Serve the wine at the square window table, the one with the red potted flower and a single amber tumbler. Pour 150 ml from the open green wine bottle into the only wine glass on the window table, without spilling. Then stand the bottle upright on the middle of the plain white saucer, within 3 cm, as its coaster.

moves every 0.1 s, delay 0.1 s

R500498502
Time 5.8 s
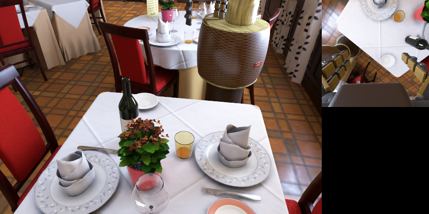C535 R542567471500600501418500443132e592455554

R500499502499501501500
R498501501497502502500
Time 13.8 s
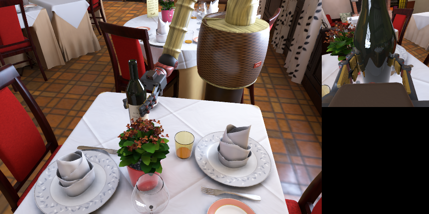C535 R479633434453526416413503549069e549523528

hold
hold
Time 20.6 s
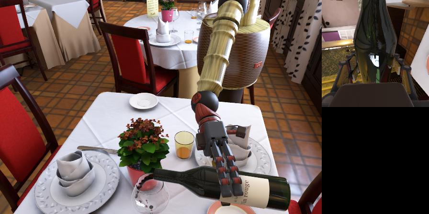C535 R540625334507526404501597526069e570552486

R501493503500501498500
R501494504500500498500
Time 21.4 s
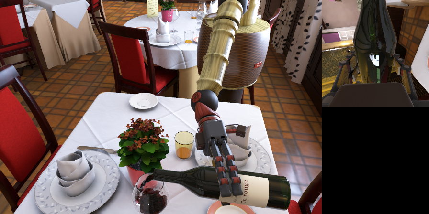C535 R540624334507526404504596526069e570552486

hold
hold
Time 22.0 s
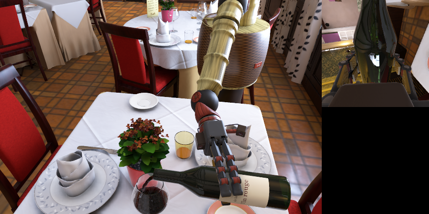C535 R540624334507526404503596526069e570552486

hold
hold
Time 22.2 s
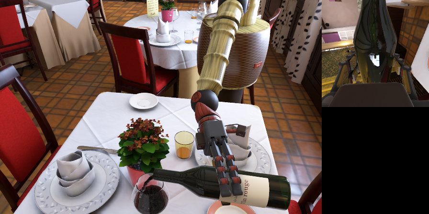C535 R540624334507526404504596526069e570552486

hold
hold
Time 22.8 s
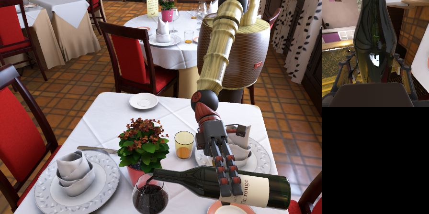C535 R540624334507526404504596526069e570552486

hold
R502496504500500500500
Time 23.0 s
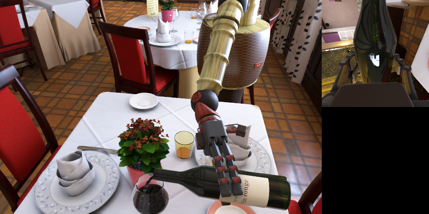C535 R540624334507526404504596526069e570552486

R502500505500500502500
R503504506500499506500
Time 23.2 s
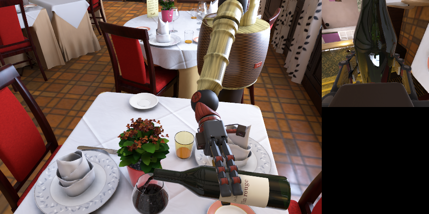C535 R540625334506526404503596526069e570552486

R502510507499497509500
R502513508499496511500
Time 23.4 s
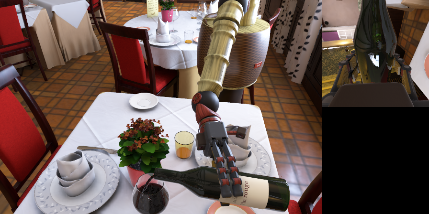C535 R540627335506526404497596526069e570552486

R501514509499497512500
R500510508499497513500
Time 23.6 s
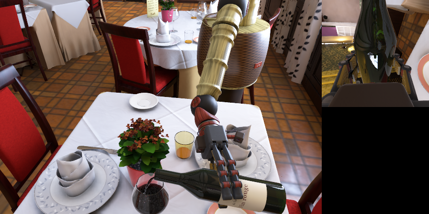C535 R540631336507526404488596525069e570555486

R500507508499497512500
R498505508499497510500
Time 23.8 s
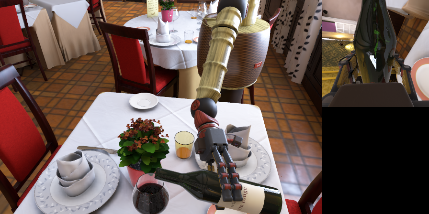C535 R540634337506526404477594524069e570557486

R498503508499497508500
R498501507500498506500
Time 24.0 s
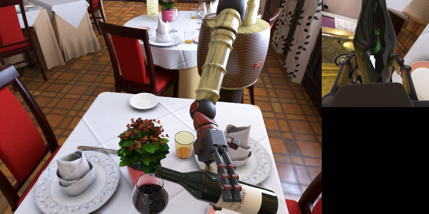C535 R539635338506526404470592523069e569559487

R500499505500499504500
hold
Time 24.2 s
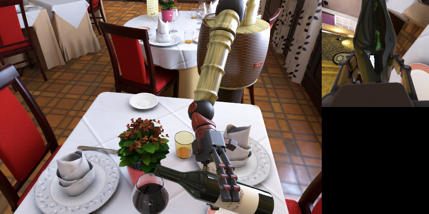C535 R539637338506526404465591523069e569560487

R502496503500499500500
hold
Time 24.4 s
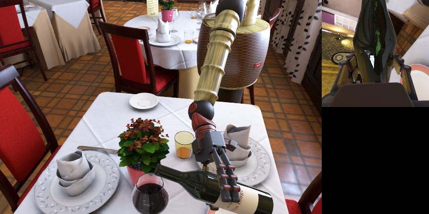C535 R539637338506526404464590522069e569560487

hold
hold
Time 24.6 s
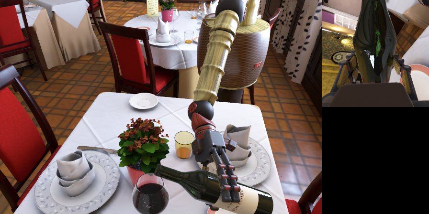C535 R539637338507526404463590522069e569560487

hold
hold
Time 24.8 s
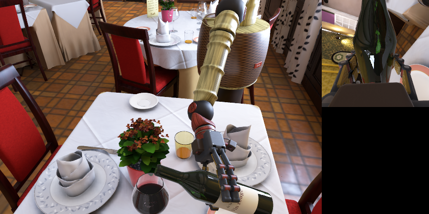C535 R539637338507526404463590522069e569560487

hold
hold
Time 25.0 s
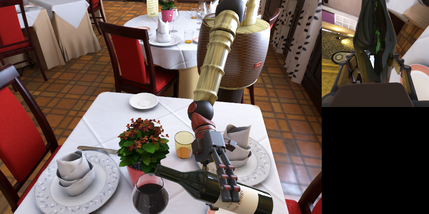C535 R539637338507526404463590522069e569560487

hold
hold
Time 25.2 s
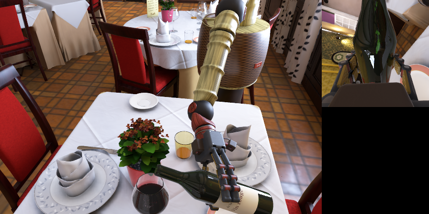C535 R539637338507526404463590522069e569560487

hold
hold
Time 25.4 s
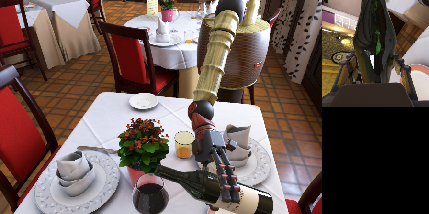C535 R539637338507526404463590522069e569560487

hold
hold
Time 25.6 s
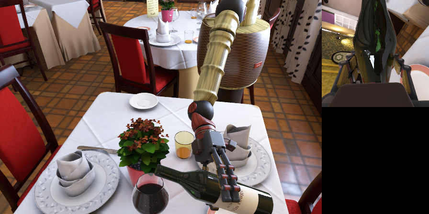C535 R539637338507526404463590522069e569560487

hold
hold
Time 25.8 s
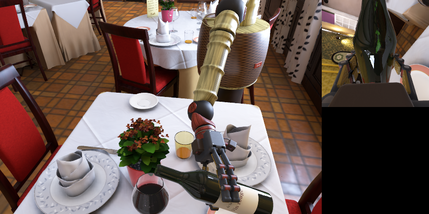C535 R539637338507526404463590522069e569560487

hold
hold
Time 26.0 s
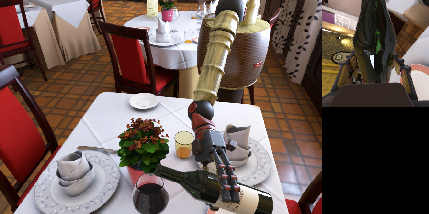C535 R539637338507526404463590522069e569560487

hold
hold
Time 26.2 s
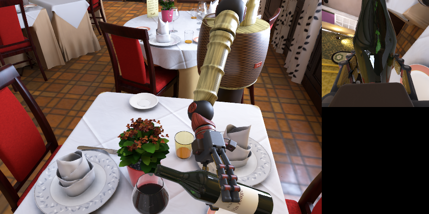C535 R539637338507526404463590522069e569560487

hold
hold
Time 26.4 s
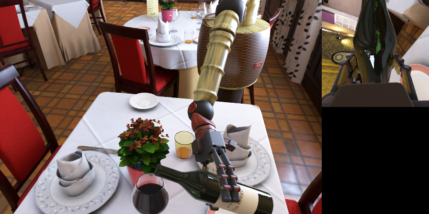C535 R539637338507526404463590522069e569560487

hold
R500492506500501500500
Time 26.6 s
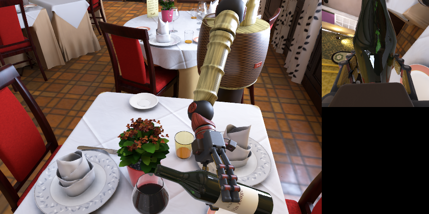C535 R539637338507526404463590522069e569560487

R497486509500502501500
R494477515500503503500
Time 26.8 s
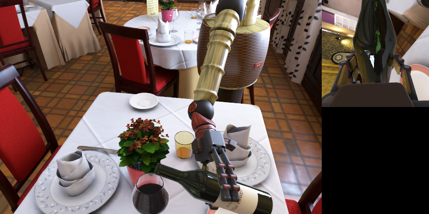C535 R538636339505526404463590522069e569559487

R491470522500505504500
R489465531500506506500
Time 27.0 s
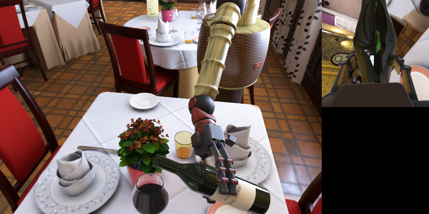C535 R536632342502526403460589523069e569553488

R488462538501507507500
R487464543502508508500
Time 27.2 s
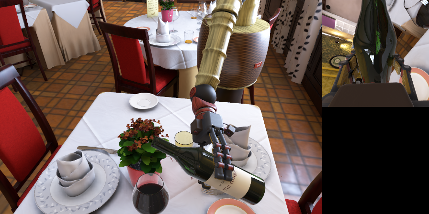C535 R535627347497526403458587524069e569542491

R488467546502508509500
R488474549502508510500
